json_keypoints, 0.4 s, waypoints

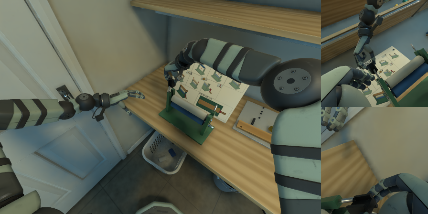R 649 -1 231, 16 -13 -98, 60 80 0, 22, tips 13 21 105, 20 56 105, 6 56 105, -9 35 47. L 522 154 175, 11 -66 -74, -56 57 -60, 81, tips 13 10 103, 18 -89 104, 3 -89 105, -11 -90 102. Base. Camera 134 9 605, 67 6 -74, 9 -100 0
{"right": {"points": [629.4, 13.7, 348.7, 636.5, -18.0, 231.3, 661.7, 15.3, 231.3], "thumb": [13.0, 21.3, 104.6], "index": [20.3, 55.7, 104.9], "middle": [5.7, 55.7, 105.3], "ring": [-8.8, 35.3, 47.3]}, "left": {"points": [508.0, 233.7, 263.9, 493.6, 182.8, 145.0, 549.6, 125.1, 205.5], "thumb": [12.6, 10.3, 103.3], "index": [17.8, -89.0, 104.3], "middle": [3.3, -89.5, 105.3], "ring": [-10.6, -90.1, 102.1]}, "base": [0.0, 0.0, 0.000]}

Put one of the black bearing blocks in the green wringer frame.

{"right": {"points": [629.7, 13.3, 326.3, 641.2, -12.6, 208.9, 657.3, 9.1, 208.8], "thumb": [14.9, 43.8, 96.9], "index": [18.8, 45.2, 101.9], "middle": [5.2, 45.2, 100.7], "ring": [-8.8, 35.4, 47.2]}, "left": {"points": [508.2, 233.8, 263.8, 493.8, 182.9, 144.9, 549.8, 125.3, 205.3]}}
